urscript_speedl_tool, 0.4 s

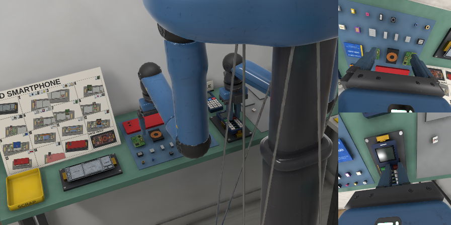R 157 957 1327, 0 100 0, 94 0 34, 19. L -129 923 1244, 0 100 0, -94 0 -34, 94. Base. Camera 1006, -5 57 82, 100 9 0

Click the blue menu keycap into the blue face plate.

speedl(in_tool([0.000, 0.000, 0.011, 0.00, 0.00, 0.00]), a=5) # right
rq_move(202) # right
speedl(in_tool([0.000, 0.000, 0.000, 0.00, 0.00, 0.00]), a=5) # left
rq_move(0) # left
set_base([0.000, 0.000, 0.000])
